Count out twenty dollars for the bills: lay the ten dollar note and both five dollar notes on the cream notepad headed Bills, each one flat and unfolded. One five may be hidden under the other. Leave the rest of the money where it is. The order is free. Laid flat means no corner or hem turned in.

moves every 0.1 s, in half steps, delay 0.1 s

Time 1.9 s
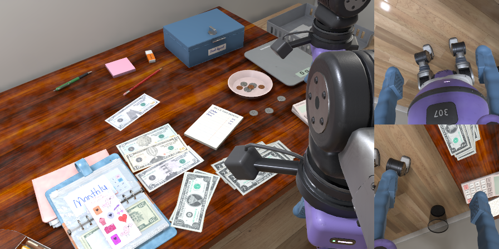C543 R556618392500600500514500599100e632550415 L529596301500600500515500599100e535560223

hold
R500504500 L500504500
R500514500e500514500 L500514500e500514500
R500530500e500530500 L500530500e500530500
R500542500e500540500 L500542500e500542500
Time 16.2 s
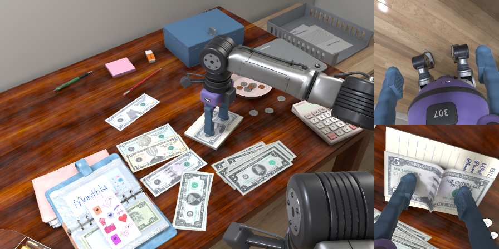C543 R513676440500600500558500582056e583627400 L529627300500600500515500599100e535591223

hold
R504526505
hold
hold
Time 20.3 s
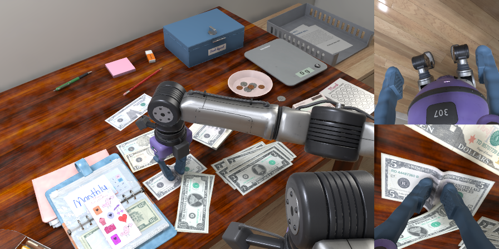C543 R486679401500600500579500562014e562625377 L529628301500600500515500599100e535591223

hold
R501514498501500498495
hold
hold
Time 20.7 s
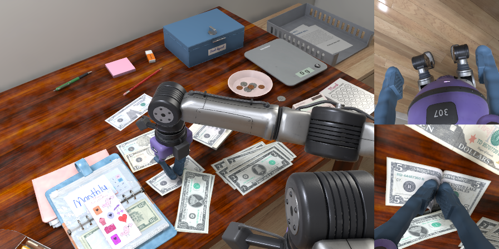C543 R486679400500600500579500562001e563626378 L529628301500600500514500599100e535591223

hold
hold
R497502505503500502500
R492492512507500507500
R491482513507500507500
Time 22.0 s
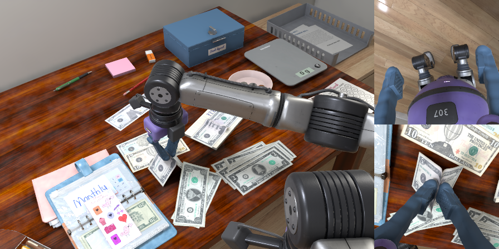C543 R482664404494599508579500562001e563620379 L529628301500600500515500599100e535591223

R526448538500494500500
R547462556498488496500
R563474573496482495500e544496557
R571488583494480494500e547496556
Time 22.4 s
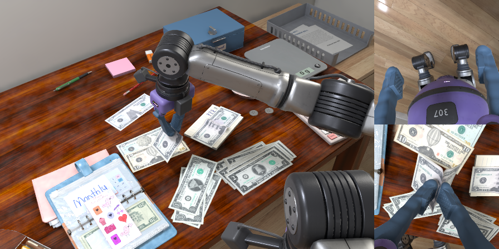C543 R487652413492599509576500566001e566616386 L529628301500600500514500599100e535591223

R571498583494482494500
R570508580493482493500
R568516579494480494500
R555524563496484495500
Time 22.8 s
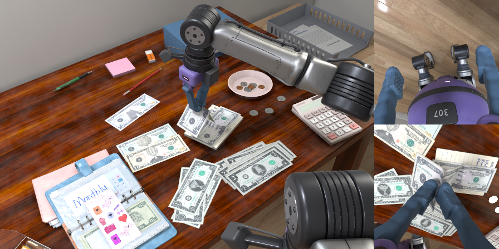C543 R503651431496600504565500576001e576616396 L529628301500600500514500599100e535591223

R539530544498488496500
R519522522499492497500
hold
hold
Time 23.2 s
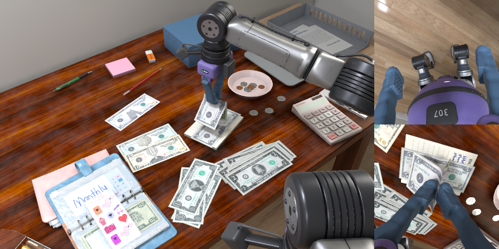C543 R512657441498600501557500582001e580617400 L529628301500600500514500599100e535591223

hold
hold
hold
hold
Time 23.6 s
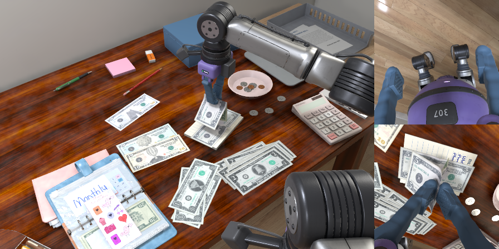C543 R512657441498600501557500582001e580617400 L529628301500600500515500599100e535591223

R498500499
hold
hold
hold
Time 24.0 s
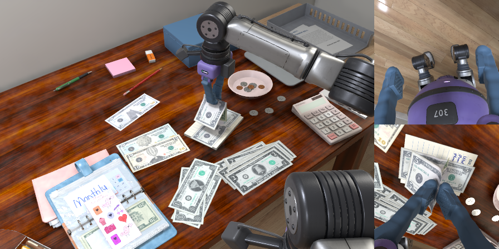C543 R512657441498600501557500582001e580617400 L529628301500600500515500599100e535591223

hold
hold
hold
hold
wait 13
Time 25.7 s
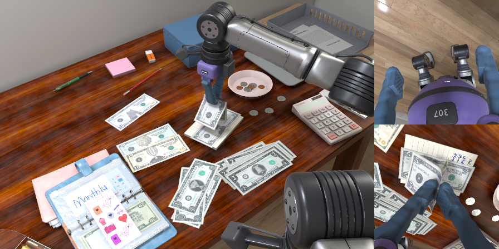C543 R512657441498600501557500582001e580617400 L529628301500600500514500599100e535591223

hold
hold
hold
hold
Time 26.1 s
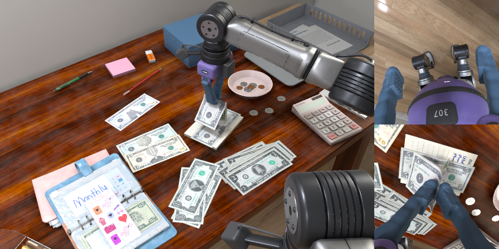C543 R512657441498600501557500582001e580617400 L529628301500600500514500599100e535591223

hold
hold
hold
hold
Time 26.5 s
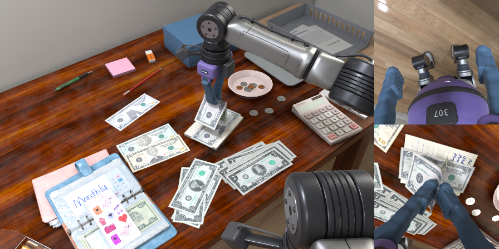C543 R512657441498600501557500582001e580617400 L529628301500600500514500599100e535591223

hold
hold
R499528502
R498558503500502500500
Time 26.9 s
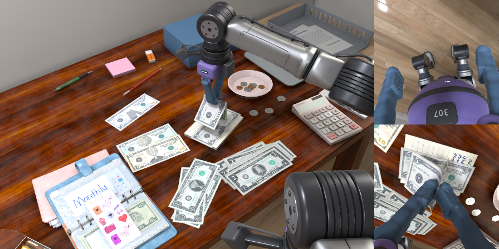C543 R512657441498600501557500582001e580617400 L529628301500600500514500599100e535591223

R498568503
R498560499
R499546497
R500534500500500500540
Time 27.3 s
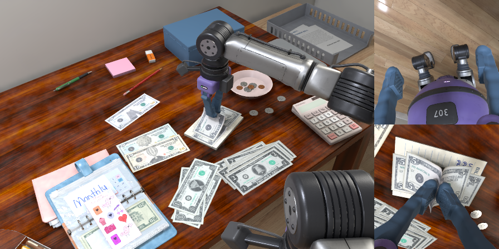C543 R511669442498600501558500581001e580622399 L529628301500600500515500599100e535591223

R499518502500500500540
R500506500500500500540
R500500500500500500540
R502500501500500500538
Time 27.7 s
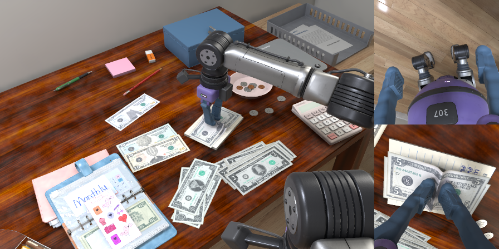C543 R511674441498600501558500581018e580624399 L529628301500600500514500599100e535591223

hold
hold
hold
R500502500
R500518500
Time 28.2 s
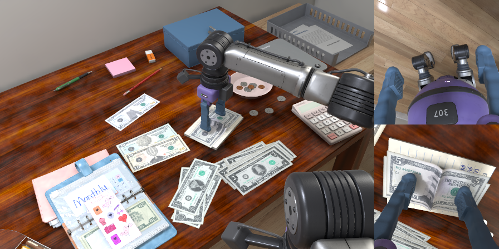C543 R511674442498600501558500581056e580624399 L529628301500600500514500599100e535591223

R500534500498500499500
R500528500
R500526500499500497524
hold
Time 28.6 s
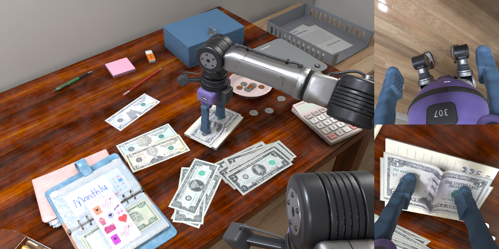C543 R511676442499600501558500581056e579624398 L529627300500600500515500599100e535591223

hold
R502526501500500500500
R504524505
hold
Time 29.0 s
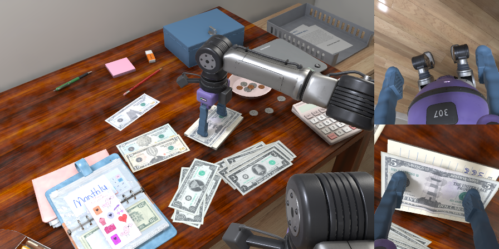C543 R511677441498600501558500581080e579624398 L529627300500600500514500599100e535591223

hold
R504504505
R502484501
R496462483
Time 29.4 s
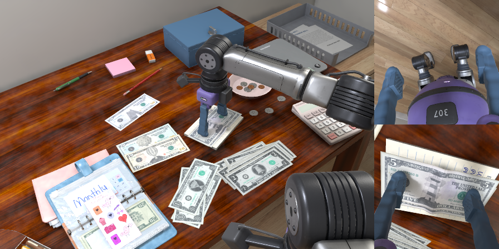C543 R511676442499600501558500581080e579625398 L529628301500600500514500599100e535591223

R489448458502502501460
R484460433500506500460e517510511
R478476412498510499460
R476486404498510499468
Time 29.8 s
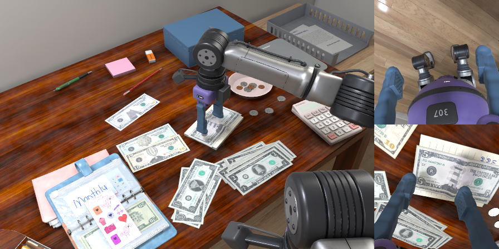C543 R508668430499600501561500580043e582626400 L529628301500600500514500599100e535591223

R473492400498510499500
R475502401498510499500
R475510401498510499500
R476520404498512499500
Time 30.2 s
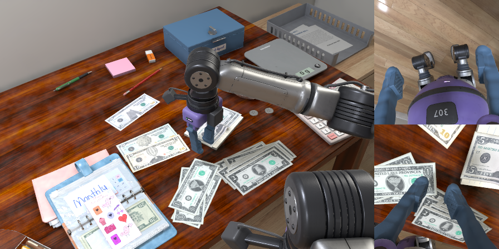C543 R503667409499600501567499574024e580631397 L529628301500600500514500599100e535591223

R475528408498510499500
R482538432498508499500
R489542458e494516487
R496542481497502501500
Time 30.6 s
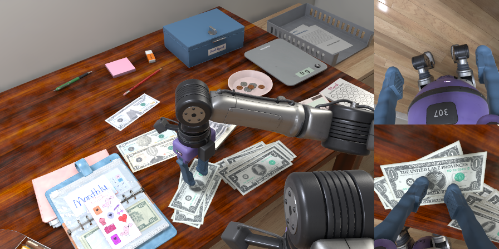C543 R499673392500600501572499570024e576636391 L529628301500600500515500599100e535591223

R499534494
R500522500
R500508500
R504508490500504500500
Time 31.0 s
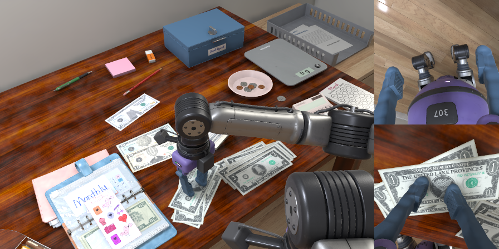C543 R498679390500600500572500569024e577639390 L529627301500600500514500599100e535591223

R507508478501508498500
R511508471501510498500
R511508471498508499500
R508508484498504499500
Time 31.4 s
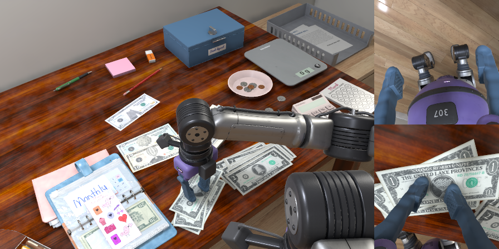C543 R500679385500600500576500565024e577640390 L529628301500600500515500599100e535591223

hold
R501508498
hold
R501506498
R501496498
R499482502500500500500
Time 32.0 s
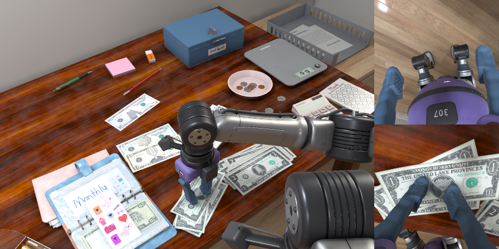C543 R500678384500600500577500564024e578641390 L529628301500600500515500599100e535591223

R489462514502502504500
R477450528507506507500
R464452546515510510500
R451458559520514513500
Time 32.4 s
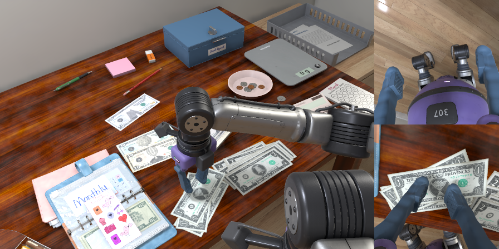C543 R497670388497600504579500561024e576638390 L529628301500600500514500599100e535591223

R446468565523516517500
R445478567524514518500
R447490568525514516500
R450502563525516513500
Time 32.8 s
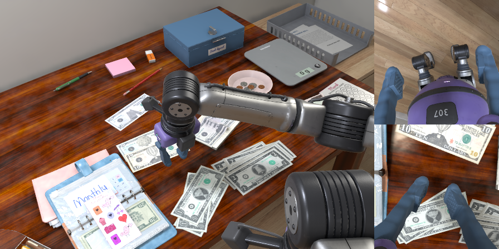C543 R485664402487597521585500552024e571630388 L529628301500600500514500599100e535591223

R463518547520512510500
R475528529513508509500
R489524514508504505500
R495510504
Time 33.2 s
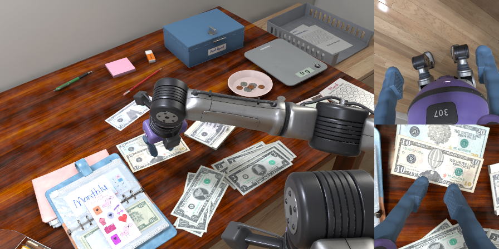C543 R478668411483593534589500545024e566627383 L529628301500600500515500599100e535591223

hold
hold
R495526511
R492548521
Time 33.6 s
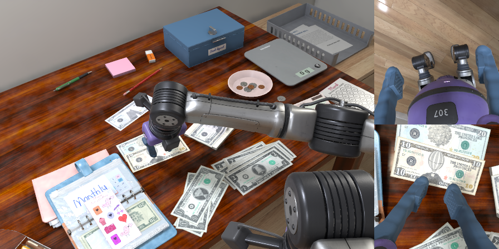C543 R478669412482592535589500545024e566628382 L529628301500600500514500599100e535591223

R492550516
R494536510
R497520505
R500510500498500499500
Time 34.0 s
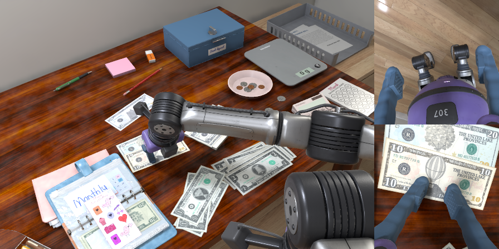C543 R476678415482592535589500545024e564628379 L529627301500600500514500599100e535591223

R513510491490500494500
R523512482480500490500
R529512476477500488500
R532514475475500487500
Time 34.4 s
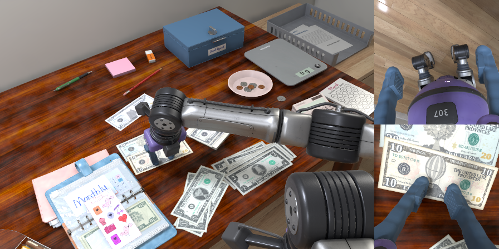C543 R479678413486596526589500545024e564628379 L529628301500600500514500599100e535591223

R532512475475500487500
R532514475475502487500
R531516474474500486500
R529520476475500487500
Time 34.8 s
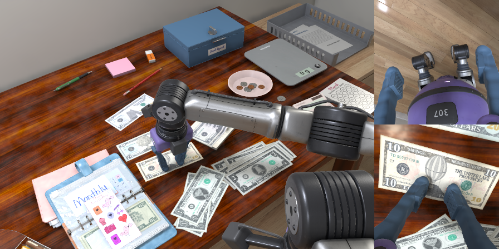C543 R485678407495599509589501545024e565627380 L529628301500600500514500599100e535591223

R520522484485500490500
R510522495494500494490
R507522497498500496490
R506522499497500498490
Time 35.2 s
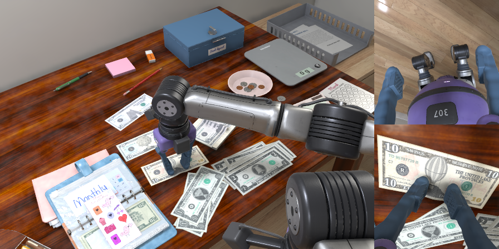C543 R488679405500600500589500545020e564626379 L529627301500600500514500599100e535591223

R503520502498502499493
R502520501499502497493
R503520499499500497493
R503520499
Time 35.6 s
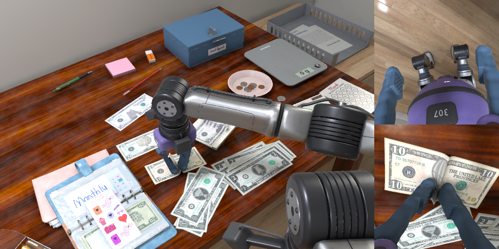C543 R488679405500600500589500545003e563625379 L529627301500600500515500599100e535591223

R503518502498500499495
hold
hold
hold
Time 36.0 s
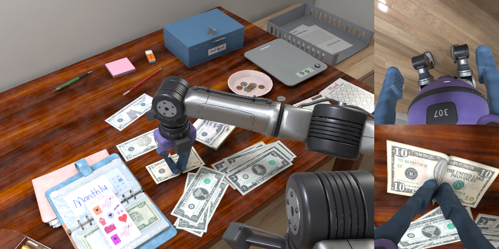C543 R488679405500600500589500545001e563626379 L529627301500600500514500599100e535591223

hold
R505486503
R509452508
R515418521500494500500
R526406533500488500500
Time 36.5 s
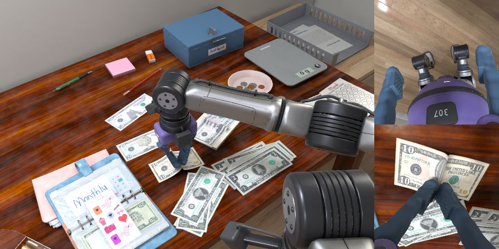C543 R489673406500600499589500545001e565625381 L529628301500600500514500599100e535591223

R537416550500480500500e527468543
R546432562500474500500e531470548
R555450573500470500500
R558468580500468500500
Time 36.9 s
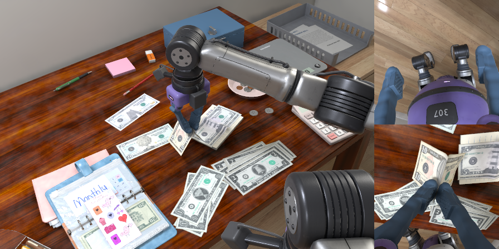C543 R498655418500600500581500559001e570619390 L529628301500600500514500599100e535591223

R562486585500466500500
R560500581500466500500
R547518563500472500500
R531528544500480500500
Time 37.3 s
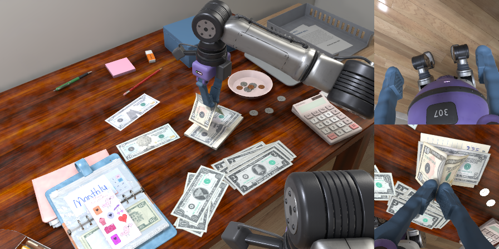C543 R511653436500600500564500577001e579617399 L529628301500600500514500599100e535591223

R517522522501490498500
hold
hold
hold
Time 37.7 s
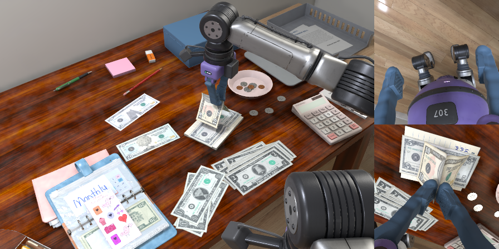C543 R514656440500600500558500581001e582619401 L529628301500600500515500599100e535591223

hold
hold
hold
hold
R499530502
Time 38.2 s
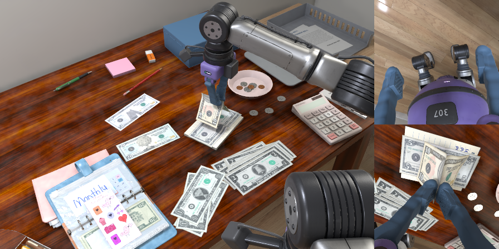C543 R514657440500600500558500581001e582619401 L529628301500600500515500599100e535591223

R500558504
R501568503
R500560500
R500546500
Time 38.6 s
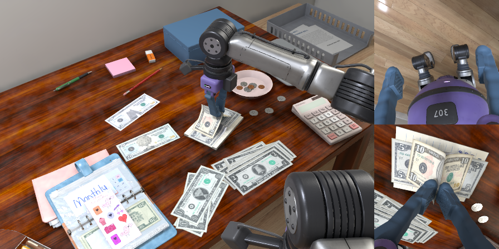C543 R514668440500600500558500581001e583623401 L529628301500600500515500599100e535591223

R500534500500498500540
R500518500499498502540
R500506500499500502540
R500500500500500500540
